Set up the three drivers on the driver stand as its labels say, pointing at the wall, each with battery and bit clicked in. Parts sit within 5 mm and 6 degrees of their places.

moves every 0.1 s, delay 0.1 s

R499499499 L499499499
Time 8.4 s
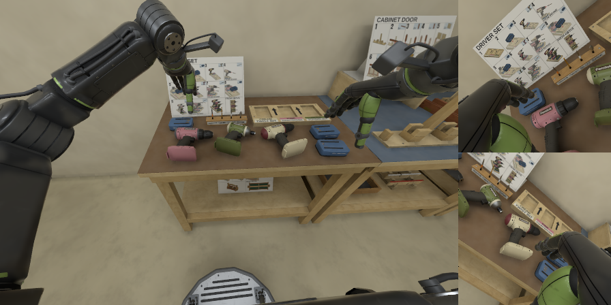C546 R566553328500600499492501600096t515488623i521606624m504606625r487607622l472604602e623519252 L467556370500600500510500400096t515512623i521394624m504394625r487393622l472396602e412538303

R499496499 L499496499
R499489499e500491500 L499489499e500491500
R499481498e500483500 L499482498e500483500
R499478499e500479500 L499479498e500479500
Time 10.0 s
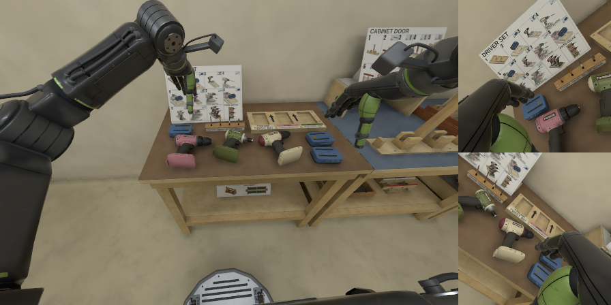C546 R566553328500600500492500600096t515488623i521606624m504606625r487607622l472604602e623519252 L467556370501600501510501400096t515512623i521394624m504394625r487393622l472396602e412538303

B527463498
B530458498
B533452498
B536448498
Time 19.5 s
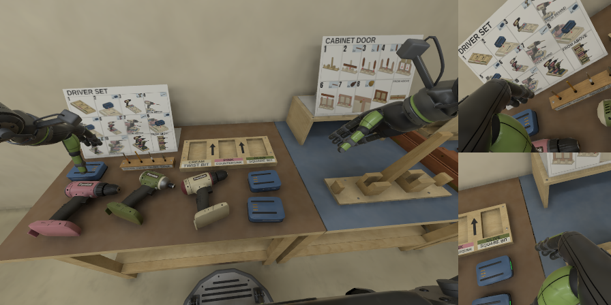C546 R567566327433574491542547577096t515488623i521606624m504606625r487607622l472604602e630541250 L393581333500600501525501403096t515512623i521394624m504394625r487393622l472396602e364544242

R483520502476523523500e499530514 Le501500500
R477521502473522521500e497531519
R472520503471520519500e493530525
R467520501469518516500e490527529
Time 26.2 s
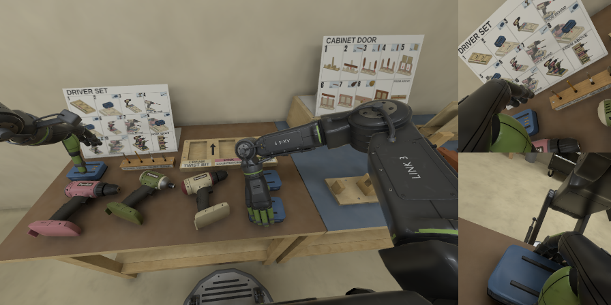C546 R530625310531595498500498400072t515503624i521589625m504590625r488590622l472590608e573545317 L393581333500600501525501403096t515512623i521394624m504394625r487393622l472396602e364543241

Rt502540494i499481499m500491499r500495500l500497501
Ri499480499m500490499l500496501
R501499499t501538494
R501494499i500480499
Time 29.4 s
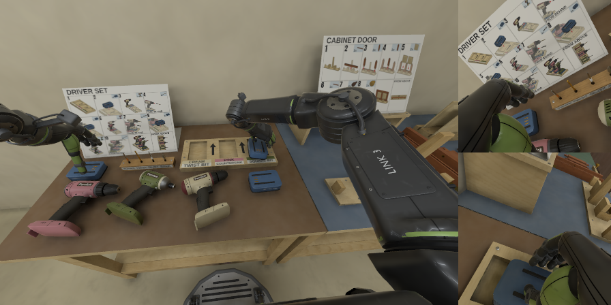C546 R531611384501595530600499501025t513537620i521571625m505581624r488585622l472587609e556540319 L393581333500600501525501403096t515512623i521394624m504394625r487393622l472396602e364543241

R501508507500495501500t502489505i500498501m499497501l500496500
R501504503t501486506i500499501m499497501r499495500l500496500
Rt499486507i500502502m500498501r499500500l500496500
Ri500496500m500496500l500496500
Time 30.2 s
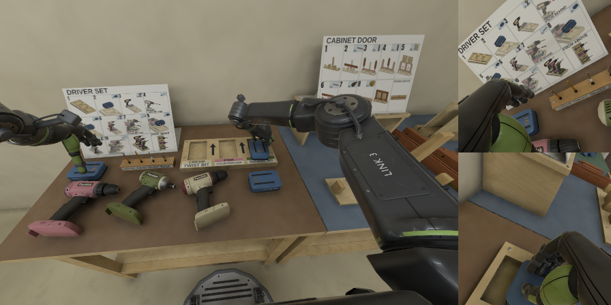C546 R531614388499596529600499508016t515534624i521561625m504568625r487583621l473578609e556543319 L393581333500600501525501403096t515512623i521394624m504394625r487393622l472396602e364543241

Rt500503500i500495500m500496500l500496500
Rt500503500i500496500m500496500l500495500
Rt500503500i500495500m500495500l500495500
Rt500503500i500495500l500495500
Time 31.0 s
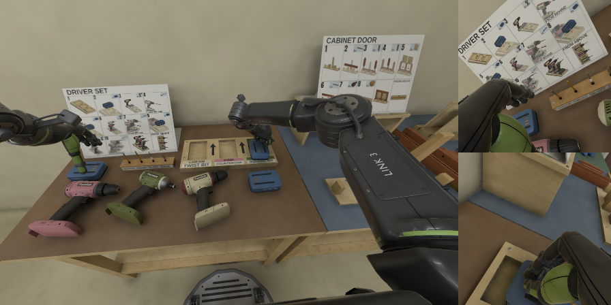C546 R531614388499596529600499508000t515539625i521552626m504558625r487583621l473566609e556543319 L393581333500600501525501403096t515512623i521394624m504394625r487393622l472396602e364543241

R500492497499501500500t500463500i500536500m500529501r500507501l498524500
R498492494497501499500t500462499i500538498m500531501r500525500l498530494
R500494492496502497500t500471498i500529498m500526500r501523500l500520494
R500497491495503497500m500519499r501516498
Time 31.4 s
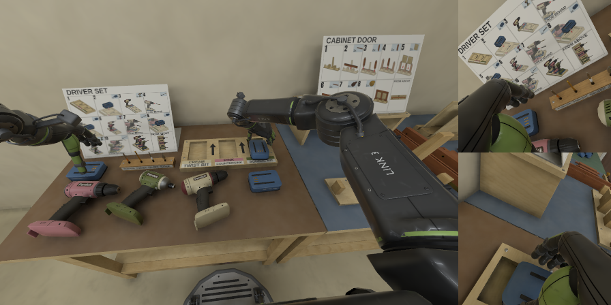C546 R531611386501596527600497507081t515498625i521596626m504592627r487594624l471595607e556542319 L393581333500600501525501403096t515512623i521394624m504394625r487393622l472396602e364543241

R500498490495503497500r500508498l501506497
R500499490495502497500
R501499491495502497500
R501499492495503497500
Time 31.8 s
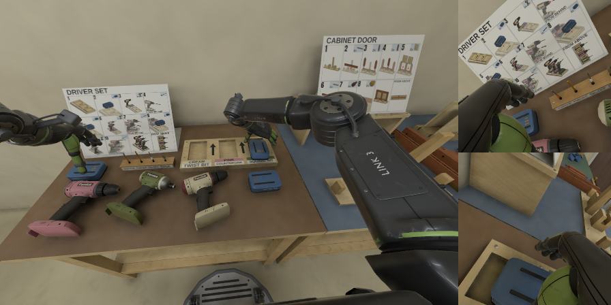C546 R531611382506598519600493503096t515488623i521605624m504606625r487606621l472603603e553542319 L393581333500600501525501403096t515512623i521394624m504394625r487393622l472396602e364543241

R501499494497502498500
hold
hold
hold
hold
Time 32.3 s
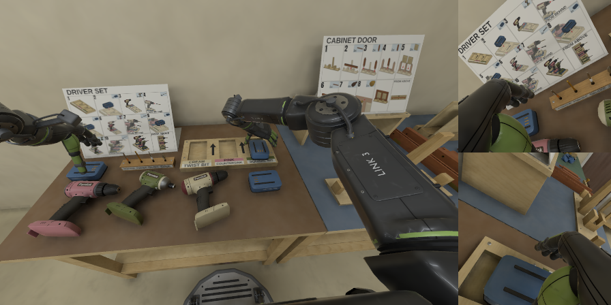C546 R531611380509598516600491501096t515488623i521605624m504606625r487606621l472603603e551543319 L393581333500600501525501403096t515512623i521394624m504394625r487393622l472396602e364543241

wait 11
R501504499499500502500t500509501i500495501m500495500r500494500l500496502
R501509499499500503500
R502515499499501504500t500508501i500493501r500495500l500496502
R502518499499501504500t500506500i500495500m500495500r500494500l499495502
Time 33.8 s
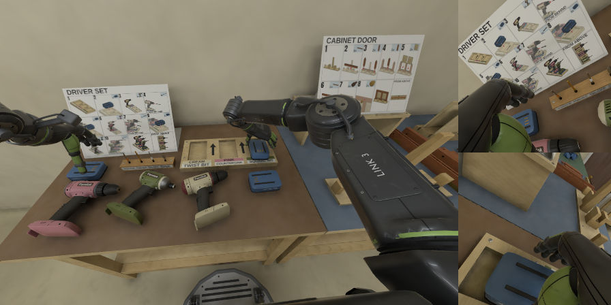C546 R531613380506599514600493501090t515496624i521600625m504602625r487601621l473598606e552544320 L393581333500600501525501403096t515512623i521394624m504394625r487393622l472396602e364543241

R502515498499500503500t500506500i500496500m500495500r500494500l499495502
R501508499i500496500m500495500r500494500l499495502
R500503499t500506500i500496500m500495500r500494500l500495501
Rt500501500i500496500m500495500r500494500l499500500
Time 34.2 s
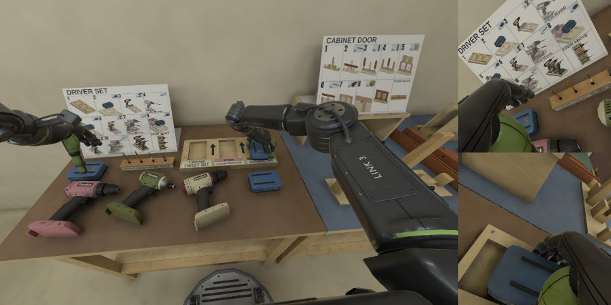C546 R531619380503599513600497501079t515502624i521594626m504596625r487594621l473591609e552547320 L393581333500600501525501403096t515512623i521394624m504394625r487393622l472396602e364543241

R500501499i500496500m500495500r500494500
Ri500496500m500495500r500495500
Ri500496500m500495500r500499500
Ri500496500m500495500
Rt500510501i500498500m500499500r500498500
Rt501524499i499491500m500496499r500497500l500499500
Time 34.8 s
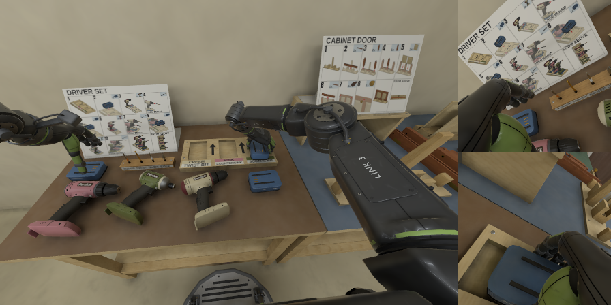C546 R531619380503599513600497501073t515501624i521589625m504589626r487590621l473590609e552547320 L393581333500600501525501403096t515512623i521394624m504394625r487393622l472396602e364543241

Rt502537496i499484500m500492499r500495500
Rt502539494i499481499m500490499r501494500l500498501
Rt501539494i500479499m500488499r501493500l499498501
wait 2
R500498499t500538494
R500494499
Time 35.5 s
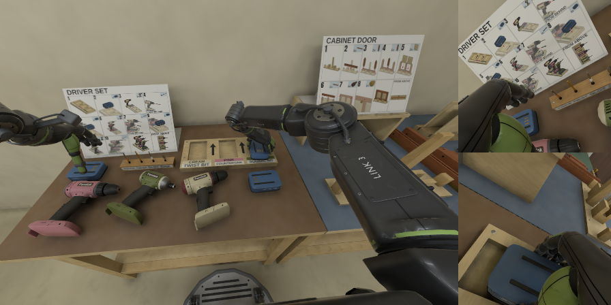C546 R531619380503599513600497501070t516505625i521589626m504590625r487590621l473590609e552547320 L393581333500600501525501403096t515512623i521394624m504394625r487393622l472396602e364543241

R500491500502500501500
R500488503504499501500
R501491506505497500500
R502493508507496501500
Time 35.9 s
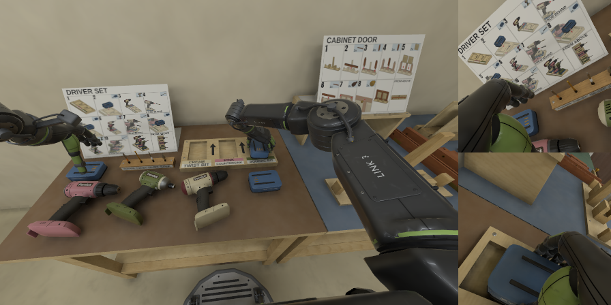C546 R531617381502599515600498502070t516504625i521589626m504589625r487589621l472590609e553546319 L393581333500600501525501403096t515512623i521394624m504394625r487393622l472396602e364543240

R502496510508496501500
R502497510508496501500
R501498507506496501500
R501497505505497501500t499539494m501489499r500494500l501499500
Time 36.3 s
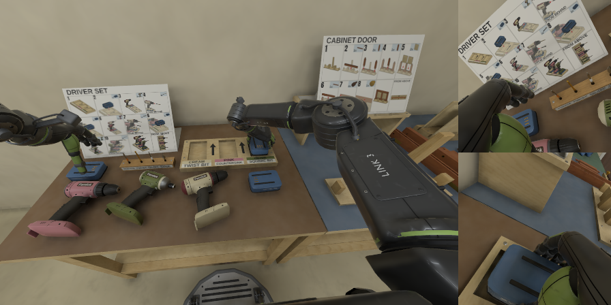C546 R531616386500597526600498508070t516504625i521589626m504589625r487589621l472590609e556544319 L393581333500600501525501403096t515512623i521394624m504394625r487393622l472396602e364543241

hold
R501497500
hold
hold
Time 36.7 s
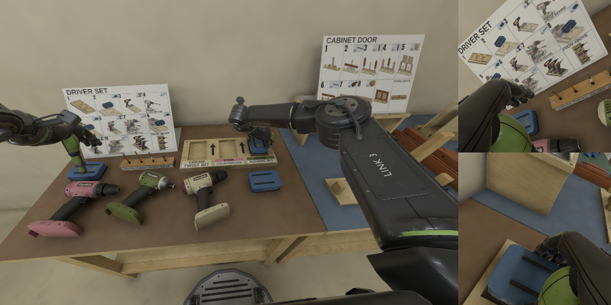C546 R531615388498595530599498511070t516504625i521588626m504589625r487589621l473589609e557544319 L393581333500600501525501403096t515512623i521394624m504394625r487393622l472396602e364543241

R502501499500500499500
R502504499499499498500
R502507499t498539494i500480499
R501509499
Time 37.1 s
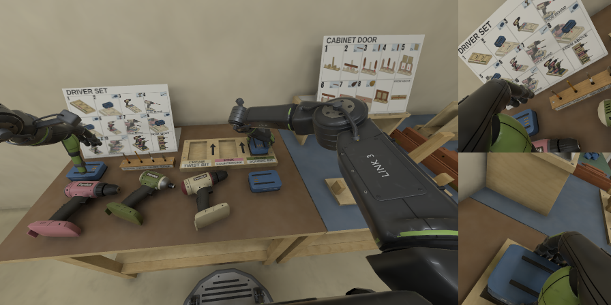C546 R531617388500596529599497511070t516504625i521588626m504589625r487589621l473589609e556545319 L393581333500600501525501403096t515512623i521394624m504394625r487393622l472396602e364543241

R501508499
R501505499
R501502499500500499500
hold
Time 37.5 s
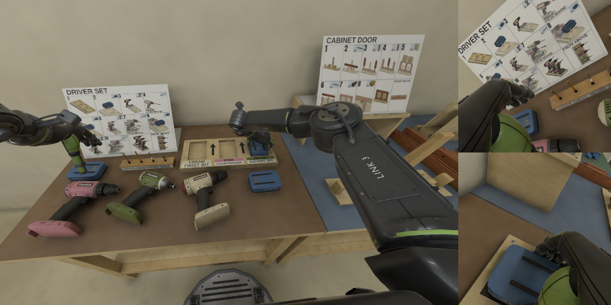C546 R531621388500596529599496511070t516504625i521588626m504589625r487589621l473589609e555547320 L393581333500600501525501403096t515512623i521394624m504394625r487393622l472396602e364543241

hold
R502500499
R501498499500500500500
hold
hold
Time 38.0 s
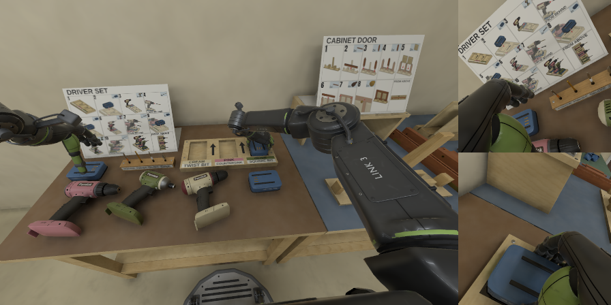C546 R531621388501596528599495512070t516504625i521588626m504589625r487589621l473589609e554548320 L393581333500600501525501403096t515512623i521394624m504394625r487393622l472396602e364543241

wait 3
Rt497539494r501494500l499499500
hold
Rt497537494i500482499l499500500
R501499499t498518499i500491500m500495500r500497500
Rt501500500i500501500m500501500r500501500l500501500
Rt500498500i500503500m500503500r500503500l500502499
Rt500497500i500505500m500505500r500505500l500504498
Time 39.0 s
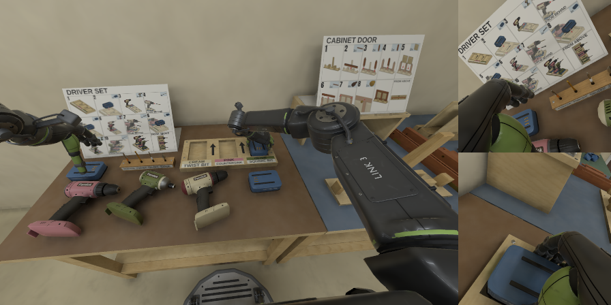C546 R531621388501596529599495512072t516502624i521588626m504589626r487589621l473589609e554548320 L393581333500600501525501403096t515512623i521394624m504394625r487393622l472396602e364543241

Rt500490500i500511500m500511500r500512500l500510496
Rt499490500i500509500m500509500r500510500l500508497
Rt499494500r500506500
Rl499502499
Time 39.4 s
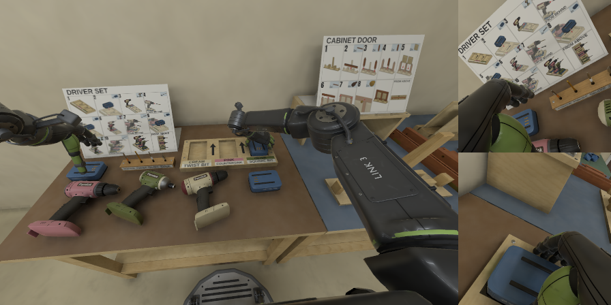C546 R531621388501596529599495512092t516493624i521600626m504599626r487600622l473598606e554548320 L393581333500600501525501403096t515512623i521394624m504394625r487393622l472396602e364543241

Rt500502501
hold
hold
R501498499 L502499499
R501494499 L508500499
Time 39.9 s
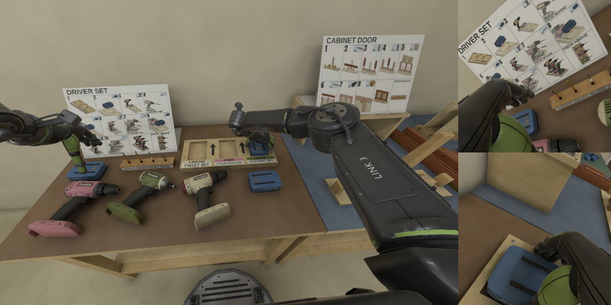C546 R531621388501596529599495512093t515493625i521600626m504601626r487601621l473598605e554548320 L393581333500600501525501403096t515512623i521394624m504394625r487393622l472396602e364543241

R502489499500500501500 L517502500500501499500
R503480498500499501500 L530505501501501498500
R504473496500497501500 L540507501501501498500
R507472492499493500500 L547508501501501497500
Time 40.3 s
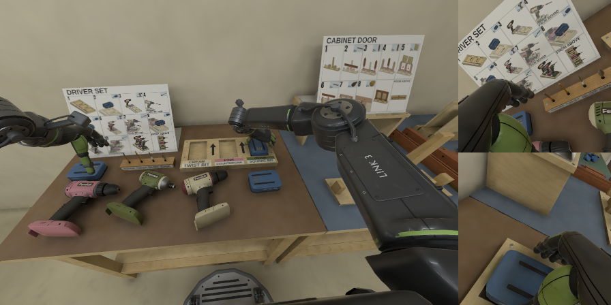C546 R532616388501596529599496512092t515493625i521600626m504601626r487601621l473598605e556545319 L400582333501600501524501403096t515512623i521394624m504394625r487393622l472396602e365542244

R511475487498489498500 L549510501501501497500
R514479483497485498500 L550510501501501497500e510493531
R516482481497483498500 L550510501501501497500e513490533
R517483480497482498500 L549510501501501497500
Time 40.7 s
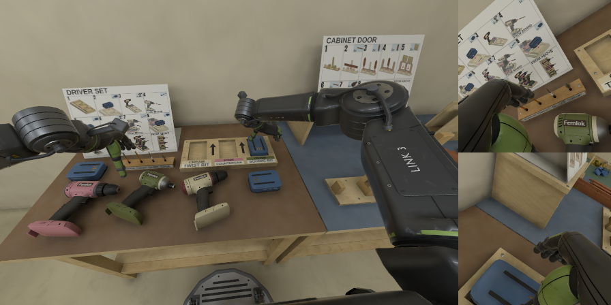C546 R536605382497597525595494531092t515493625i521600626m504601626r487601621l473598605e571533315 L423588335506600503522501403096t515512623i521394624m504394625r487393622l472396602e370539259

R516483480497482497500 L549509501501502497500
R516482481497483497500 L549509502501502497500
R516483481496483498500 L549510502501501497500
R516483481496482498500 L549510502501501497500
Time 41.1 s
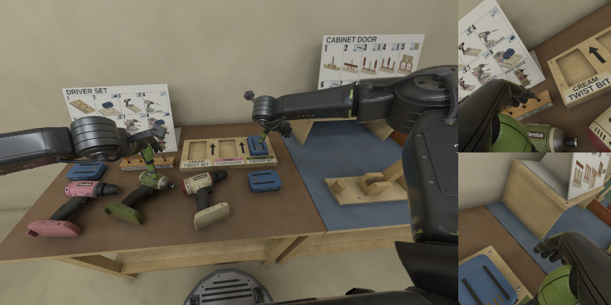C546 R542598374496598521585493552092t515493625i521600626m504601626r487601621l473598605e582527310 L442591335510599503520501402096t515512623i521394624m504394625r487393622l472396602e375537271

R516483480497482497500 L549510501501502497500
R516483480497483497500 L548510501501502497500
R515483480496483498500 L548510502501501496500e534503533
R515483481496482498500 L549510502501501496500
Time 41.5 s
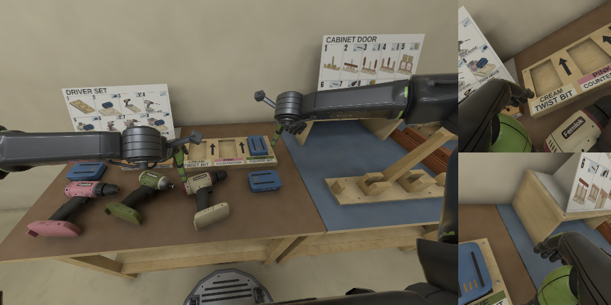C546 R548592366495599514568493573092t515493625i521600626m504601626r487601621l473598605e596523301 L463596336515599504518501402096t515512623i521394624m504394625r487393622l472396602e388538287

R515483481497482497500 L548510501501501497500
R515483480497483497500 L548510501501501497500
R515482480497483498500 L548510502501502497500
R515483480497482498500e524504470 L548510502501502497500
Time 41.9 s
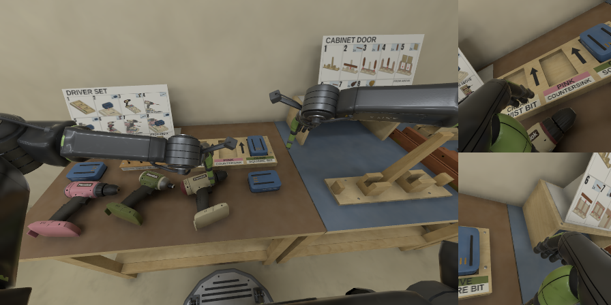C546 R555585358496600508546495588092t515493625i521600626m504601626r487601621l473598605e608523289 L485601338520598505517501401096t515512623i521394624m504394625r487393622l472396602e404541299

R514483481497482497500 L548510502502501496500
R513483481497483497500 L548510501502501496500
R512485482497484498500 L547510501501502497500
R509488486497488498500 L547510502501502497500
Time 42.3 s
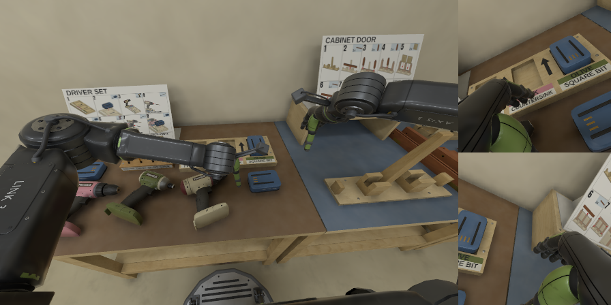C546 R561578350498600502522498598092t515493625i521600626m504601626r487601621l473598605e618526276 L506606339524597505515502401096t515512623i521394624m504394625r487393622l472396602e422547307

R506492491498493498500 L547510502501501496500
R502495496499496499500 L541512501501501496500
L533513500501501497500e529524500
L520512500e518527498
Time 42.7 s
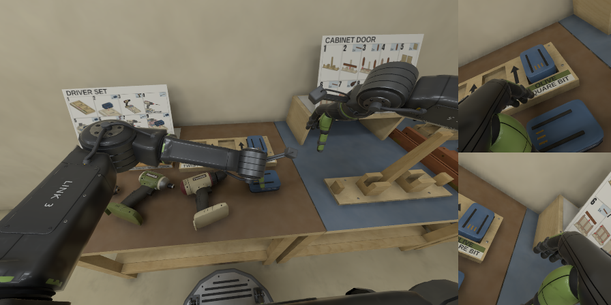C546 R564575346500600499509501600092t515493625i521600626m504601626r487601621l473598605e621529271 L526611340529596505513502401096t515512623i521394624m504394625r487393622l472396602e439552310

L509509499501500499500e509520498
L503504500e503511498
Le501506499
hold
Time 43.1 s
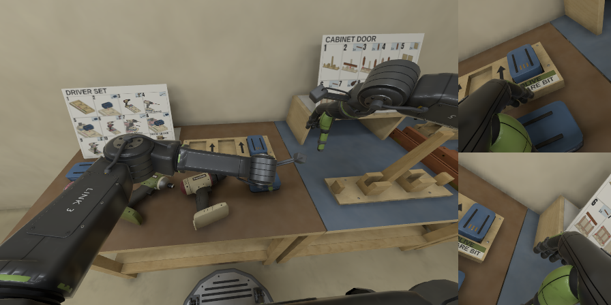C546 R564575345500600499508501600092t515493625i521600626m504601626r487601621l473598605e621528271 L532616340530595506512502401096t515512623i521394624m504394625r487393622l472396602e444561309

hold
hold
hold
R498498499 L498498499
R497498499 L497498498
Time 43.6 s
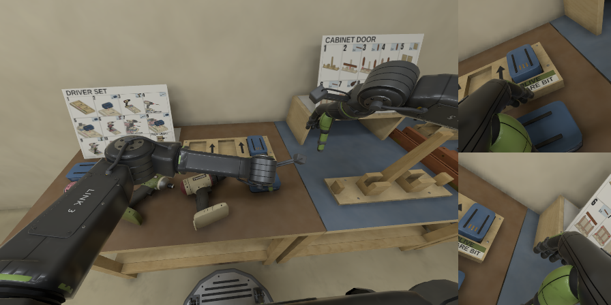C546 R564575346500600499508501600092t515493625i521600626m504601626r487601621l473598605e621528271 L532616340530595506512502401096t515512623i521394624m504394625r487393622l472396602e444561309

hold
hold
hold
L500505500t500496501i500505501m500505500r500505500l500503502e501512498
L501512500500501499500e500522496
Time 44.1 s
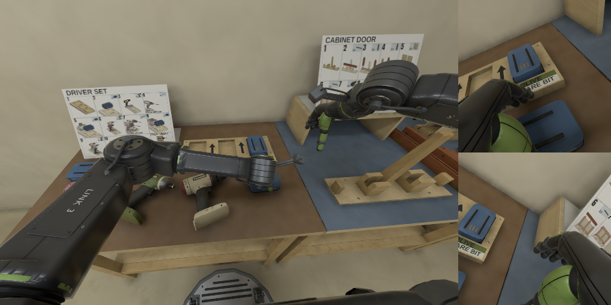C546 R564575346500600499508501600092t515493625i521600626m504601626r487601621l473598605e621528271 L532616340530595506512502401096t515512623i521394624m504394625r487393622l472396602e444561309

L501517499i500507501m500505500r500505500l500503502e499528494
L500517499t500493500i500506500m500505500r500505500l500504502e501525494
L500511499i500505500m500505500r500505500e501515496
L500503499t500494500i500504500m500505500r500505500l500503502e501506498
